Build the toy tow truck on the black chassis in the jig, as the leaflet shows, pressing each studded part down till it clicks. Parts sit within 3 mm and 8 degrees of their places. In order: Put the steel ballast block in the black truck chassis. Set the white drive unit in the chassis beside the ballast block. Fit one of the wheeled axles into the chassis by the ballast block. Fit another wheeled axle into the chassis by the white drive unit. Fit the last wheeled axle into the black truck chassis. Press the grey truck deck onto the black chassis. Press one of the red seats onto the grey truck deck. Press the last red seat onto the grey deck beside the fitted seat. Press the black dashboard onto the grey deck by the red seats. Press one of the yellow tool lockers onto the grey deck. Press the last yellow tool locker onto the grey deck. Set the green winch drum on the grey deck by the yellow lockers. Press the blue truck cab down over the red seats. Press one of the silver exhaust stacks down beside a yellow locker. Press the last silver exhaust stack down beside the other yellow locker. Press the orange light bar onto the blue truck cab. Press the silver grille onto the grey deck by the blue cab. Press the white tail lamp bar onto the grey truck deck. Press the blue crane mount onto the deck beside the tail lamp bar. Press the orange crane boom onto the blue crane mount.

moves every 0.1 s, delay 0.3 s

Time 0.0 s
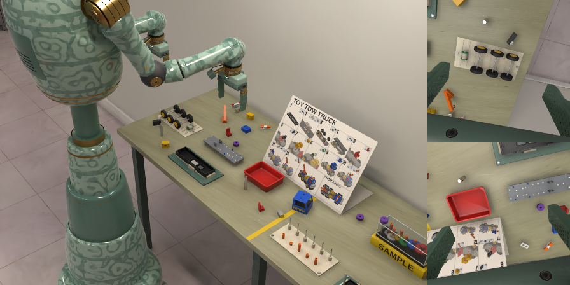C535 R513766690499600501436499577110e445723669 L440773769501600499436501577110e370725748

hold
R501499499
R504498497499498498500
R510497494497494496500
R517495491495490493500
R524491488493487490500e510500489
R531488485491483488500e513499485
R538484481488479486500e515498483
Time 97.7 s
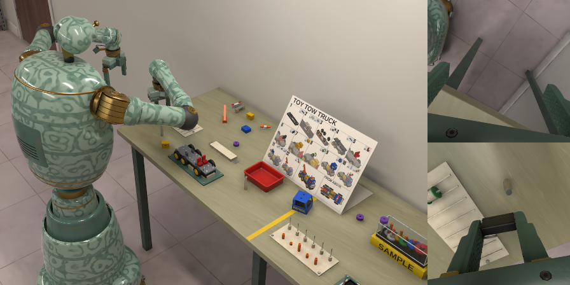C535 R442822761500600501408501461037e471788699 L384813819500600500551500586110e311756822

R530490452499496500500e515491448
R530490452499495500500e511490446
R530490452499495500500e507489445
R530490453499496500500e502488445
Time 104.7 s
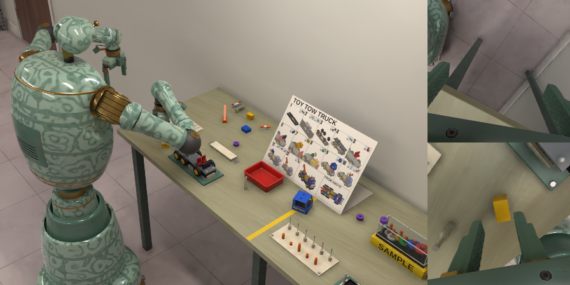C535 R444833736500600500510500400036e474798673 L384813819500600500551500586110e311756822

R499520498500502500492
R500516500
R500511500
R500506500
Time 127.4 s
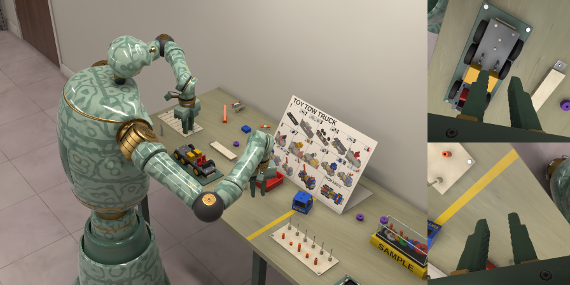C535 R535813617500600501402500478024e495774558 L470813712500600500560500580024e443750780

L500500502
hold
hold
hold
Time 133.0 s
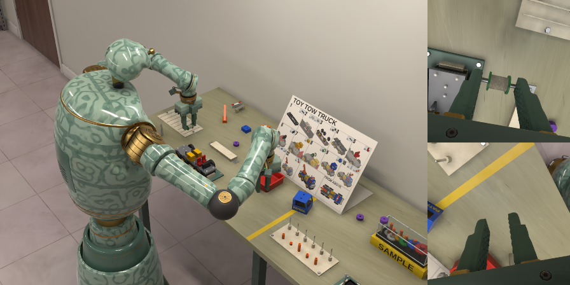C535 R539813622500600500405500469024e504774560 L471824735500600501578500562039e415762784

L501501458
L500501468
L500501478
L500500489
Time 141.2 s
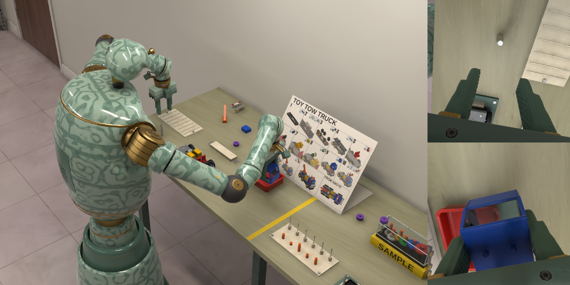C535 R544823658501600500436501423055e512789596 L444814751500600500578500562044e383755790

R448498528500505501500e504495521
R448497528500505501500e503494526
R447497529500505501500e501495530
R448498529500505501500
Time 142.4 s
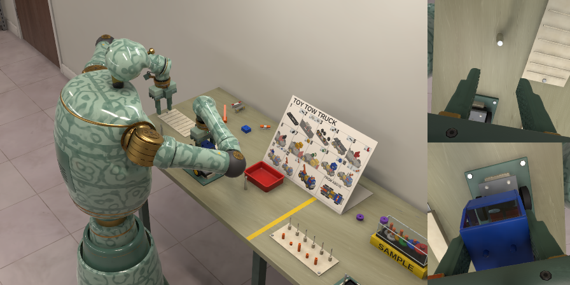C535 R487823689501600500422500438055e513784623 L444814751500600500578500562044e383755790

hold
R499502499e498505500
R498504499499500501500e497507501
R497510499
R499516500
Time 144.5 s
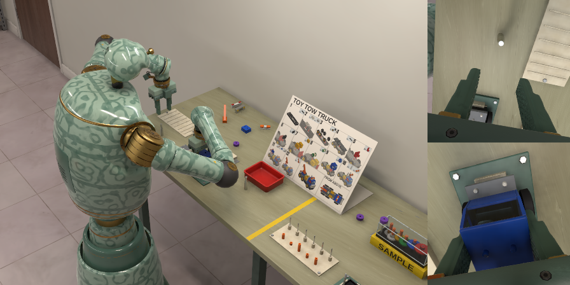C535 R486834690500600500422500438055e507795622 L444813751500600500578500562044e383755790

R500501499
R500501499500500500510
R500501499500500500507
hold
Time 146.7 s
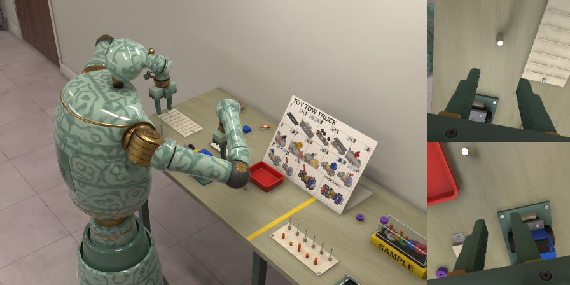C535 R511820675499600500422500438028e515784606 L444813751500600500578500562044e383755790

R509503495
hold
R500500500
hold
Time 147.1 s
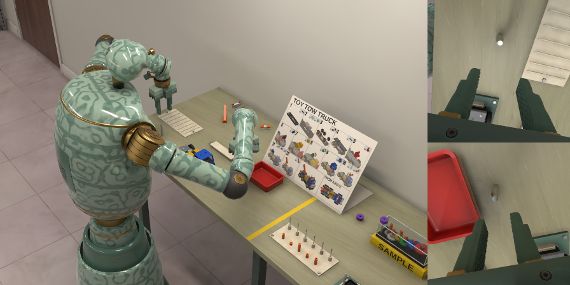C535 R525824668500600500422500438028e513788599 L444813751500600500578500562044e383755790

R500502499
R501510496
R502519493e489518495
R501523494e487521496
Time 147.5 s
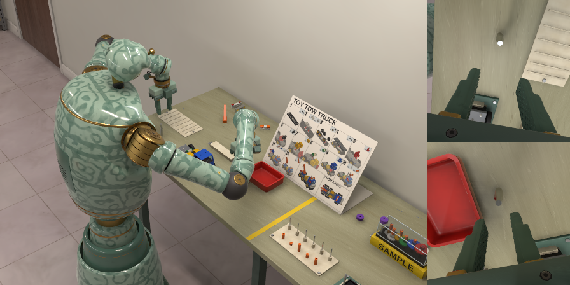C535 R525825668500600500422500438028e513788599 L444813751500600500578500562044e383755790

R500522498500500500488e489518499
R500517500
R500511500
R499506500
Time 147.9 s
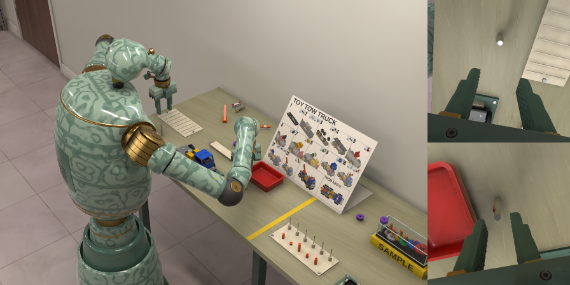C535 R526832666500600500422500438028e509794597 L444813751500600500578500562044e383755790

R499503500
hold
hold
R500499500500500500484
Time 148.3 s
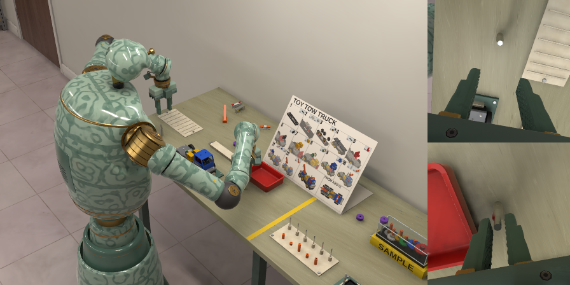C535 R526837666500600500422500438016e507798598 L444813751500600500578500562044e383755790

hold
hold
hold
hold
hold
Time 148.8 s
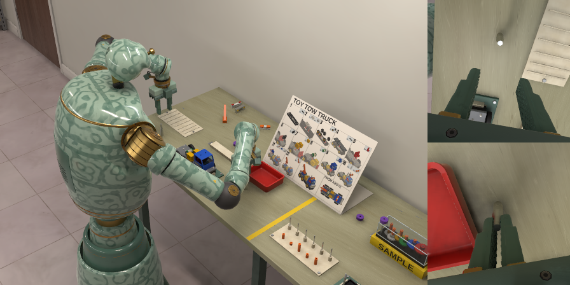C535 R526837666500600500422500438007e507798598 L444813751500600500578500562044e383755790

R499490500
R497480501
R490469507
R482463514501500500500
R475461521
R469464524
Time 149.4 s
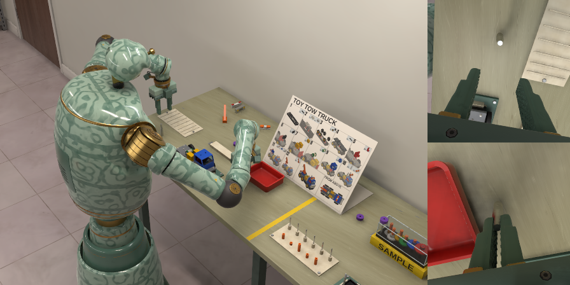C535 R526833666500600500422500438006e509795598 L445814751500600500578500562044e383755790

R466468527e510473529
R465471528e507476532
R463473529e505476535
R462475530e502476536
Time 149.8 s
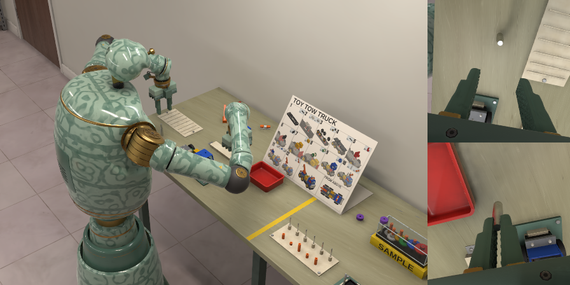C535 R516818674501600501422501438006e515783604 L444814751500600500578500562044e383755790

R461479531501500501500e498479538
R461485531e494484539
R462498530e489496537
R466510527e486507533
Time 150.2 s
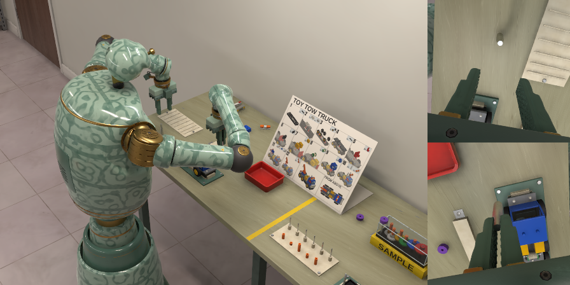C535 R501807686501600500422501438006e518772618 L445814751500600500578500562044e383755790

R475524520e485522522
R484534512
R492531505
R497522501
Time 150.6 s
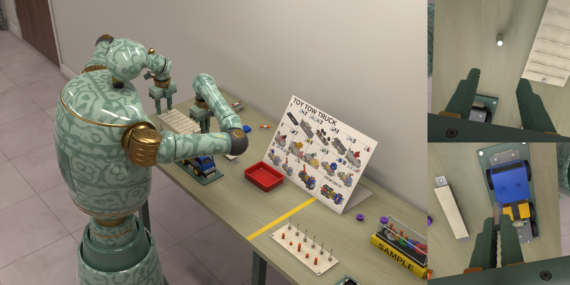C535 R486805699500600500422500438006e514769634 L444813751500600500578500562044e383755790

R499510500
R500503500
hold
hold
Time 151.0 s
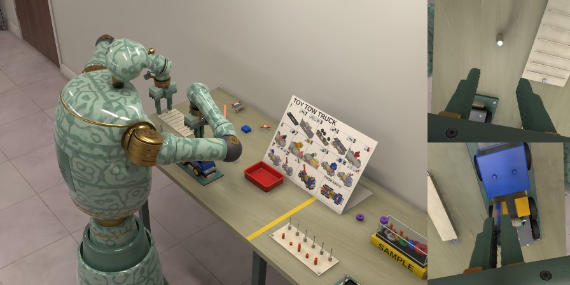C535 R481817702499600501422500438006e509780637 L445814751500600500578500562044e383755790

R502500497499500500500
R503501495
R503506495
R501513497
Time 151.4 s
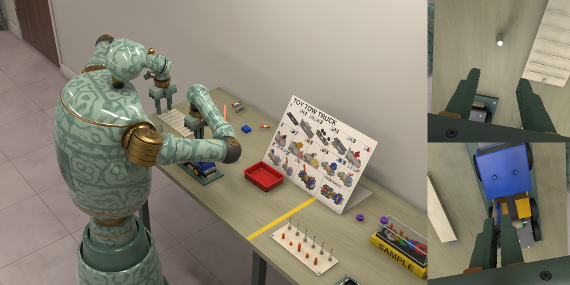C535 R481818702499600501422500438006e509781637 L444814751500600500578500562044e383755790

R500516499
R500516500e493516499
R500511500
R499507500500500499500
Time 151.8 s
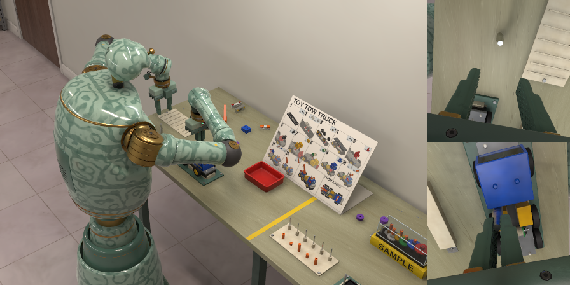C535 R482822701499600500422500438006e509782635 L444814751500600500578500562044e383755790

R499506500
R500507500
R500508499
R500511499
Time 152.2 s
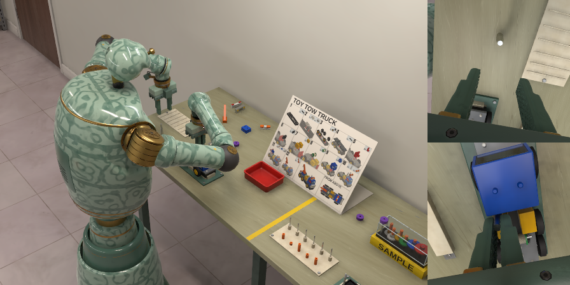C535 R482826701500600500422500438006e507787634 L444813751500600500578500562044e383755790

R500514499
R500515499
R500515499
hold
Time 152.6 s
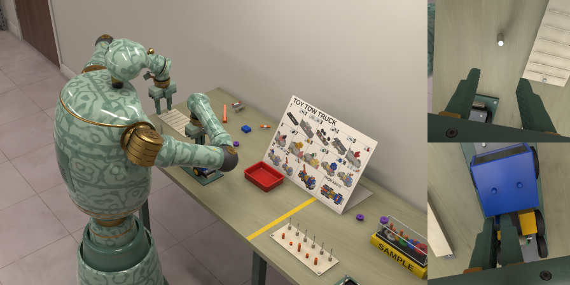C535 R482827701501600500422501438007e507788634 L444813751500600500578500562044e383755790

hold
R500508499
R499502499
R499501499
R499500499500500501510
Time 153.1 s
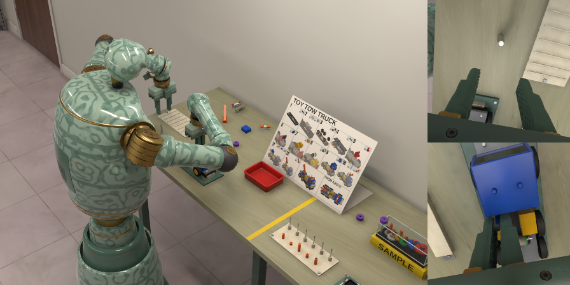C535 R482827701501600500422501438006e507788635 L444814751500600500578500562044e383755790

R499500499500500500508
hold
R500500500500500500500
hold
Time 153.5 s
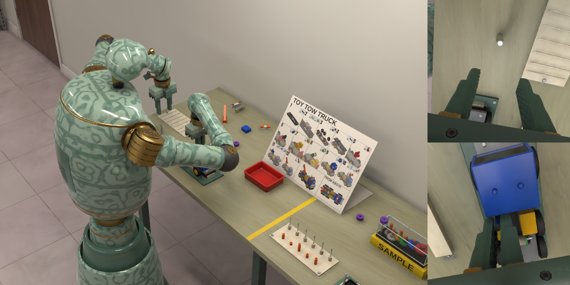C535 R482827701500600500422500438017e507787634 L444813751500600500578500562044e383755790

hold
R499489500e502494502 L497505502500500500484
R501479500e506485504 L494512506
R507472500e509478502 L490520510
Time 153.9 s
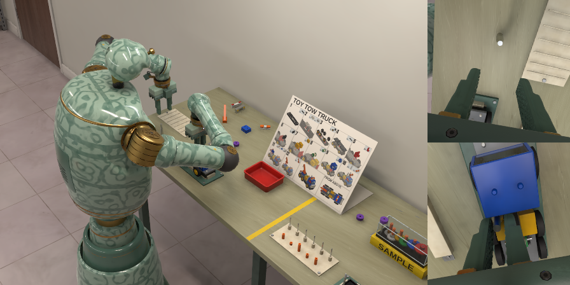C535 R482827701500600500422500438014e507788634 L444813751500600500578500562044e383755790

R516473499e510478499 L488524512
R530480499e509486493 L489520510
R541491499e506496490 L492514507
R548497498e504501489 L496507504
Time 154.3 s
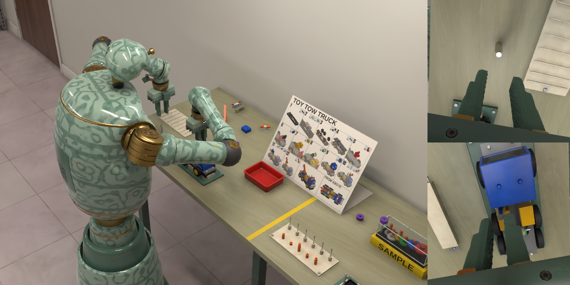C535 R484818701500600500422500438014e509782635 L442820754500600500578500562028e379757790

R550498498e503502491
R550498498e502502494
R550498498e500501498
R550498498e499500501
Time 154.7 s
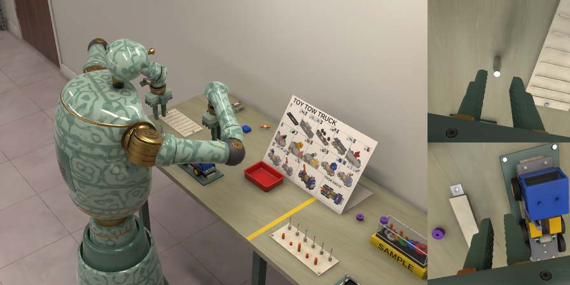C535 R502814700500600500422500438014e512779632 L439825757500600500578500562028e374759789

R549497499e498499505
R546498499
R541498499
R531498499
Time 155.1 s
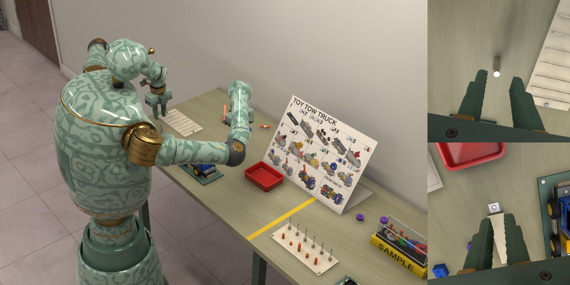C535 R523814700499600500422499438014e512779630 L439825757500600500578500562028e374759789

R520498499
R509499500
hold
hold
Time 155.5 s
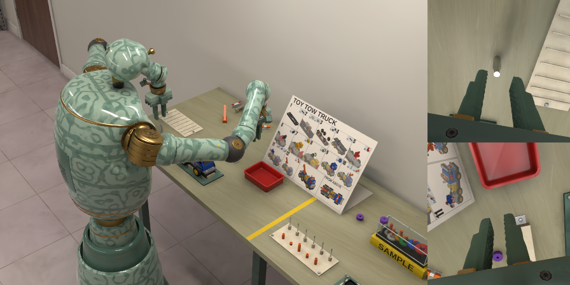C535 R538813699499600500422499438014e512777634 L439825757500600500578500562028e374759789

hold
L501510498
L502520497
L501523498500501501500
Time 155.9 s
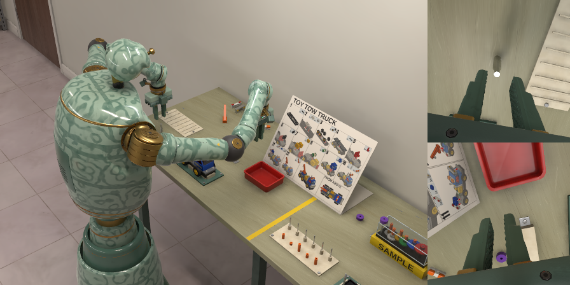C535 R540813699500600500422500438014e512777635 L439825757500600500578500562028e374759789

L500519499500501500488
L499514499
L499511500
L500506500
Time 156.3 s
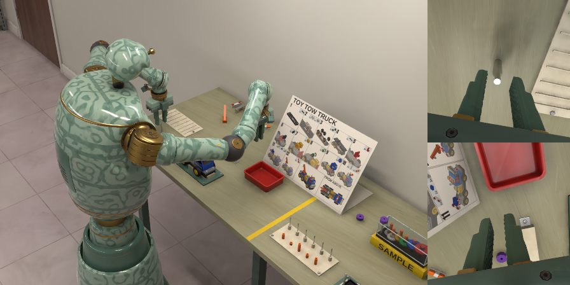C535 R540813699500600500422500438014e512777635 L440833756500600500579500562028e377761789

L500503500
hold
L499500500
L499500500501500500484
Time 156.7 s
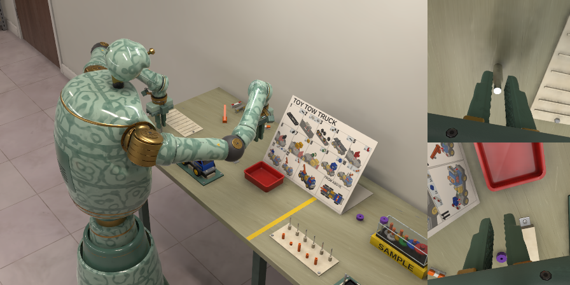C535 R540813699500600500422500438014e512777635 L440837756500600500579500562016e377763789

hold
hold
hold
hold
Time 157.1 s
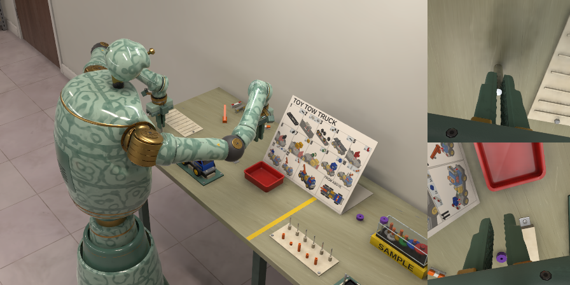C535 R540813699500600500422500438014e512777635 L439837756500600500579500562007e377763789

hold
L500490499
L501479497
L505469491
L511463482
L517466472
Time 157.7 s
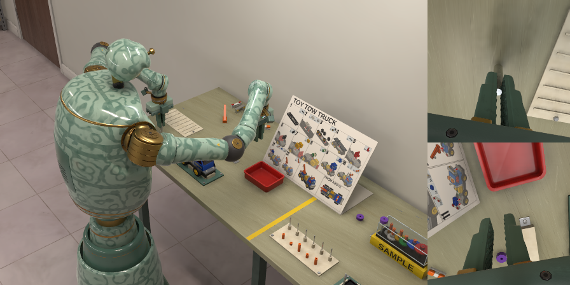C535 R540813699500600500422500438014e512777635 L440834756500600501579499562007e377763789

L522474464499500500500
L525483459e554491498
L526488457
L527493456
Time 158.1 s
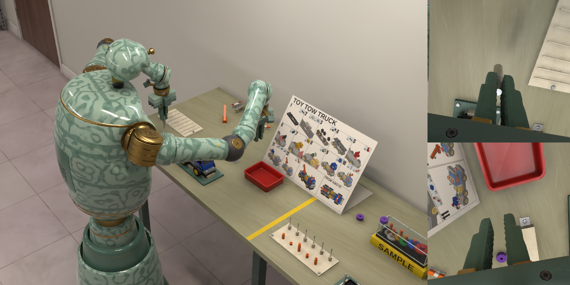C535 R540813699500600500422500438014e512777635 L445820747500600501579499562007e384759790

L527496455
L527498455
L527498456
L527500456
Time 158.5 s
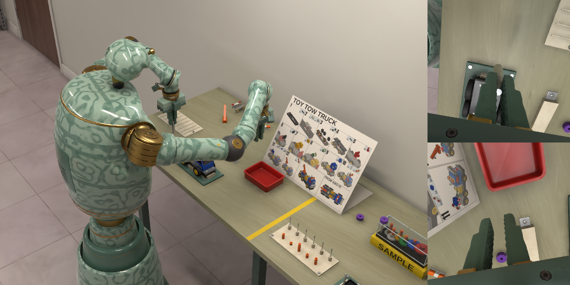C535 R540813699500600500422500438014e512777635 L455816729500600500579500562007e408756787

L527500456
L525501459e539504468
L522503463
L517505473
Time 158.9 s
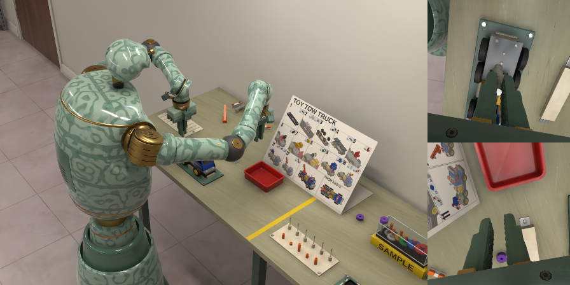C535 R540813699500600500422500438014e512777635 L467816710500600501579500562007e431754776

L510506483
L505504492
hold
hold
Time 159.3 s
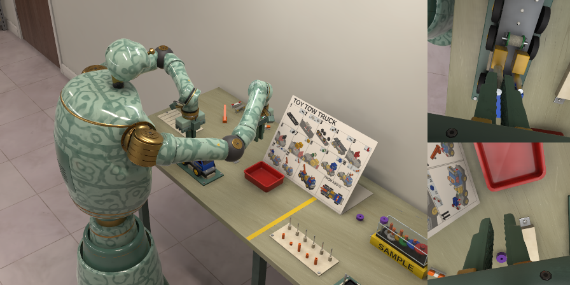C535 R540813699500600500422500438014e511777635 L475817696500600500579500562007e445755764

hold
L502500497
L504501495
L503506496
L501512498
